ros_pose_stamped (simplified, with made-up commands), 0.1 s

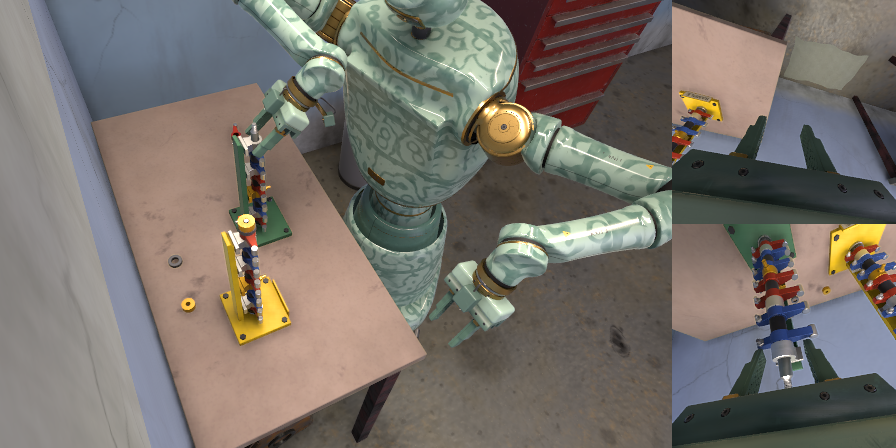R 435 -118 288, 62 -26 -74, 40 92 1, 53. L 405 400 206, 42 -9 -90, 21 98 0, 48. Base. Camera 869 511 1018, -46 -40 -80, -74 67 8
right_pose: {position: {x: 0.4346, y: -0.1182, z: 0.2880}, orientation: {x: 0.190, y: 0.913, z: -0.071, w: 0.355}}
right_gripper: {position: 0.0533}
left_pose: {position: {x: 0.4052, y: 0.4004, z: 0.2056}, orientation: {x: 0.102, y: 0.970, z: -0.025, w: 0.221}}
left_gripper: {position: 0.0480}
base: {forward: 0.0000, left: 0.0000, turn_left: 0.000}

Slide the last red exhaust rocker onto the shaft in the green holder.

right_pose: {position: {x: 0.4251, y: -0.1148, z: 0.2985}, orientation: {x: 0.190, y: 0.913, z: -0.071, w: 0.355}}
left_pose: {position: {x: 0.4050, y: 0.4003, z: 0.2059}, orientation: {x: 0.102, y: 0.970, z: -0.025, w: 0.221}}
base: {forward: -0.0001, left: 0.0001, turn_left: 0.000}
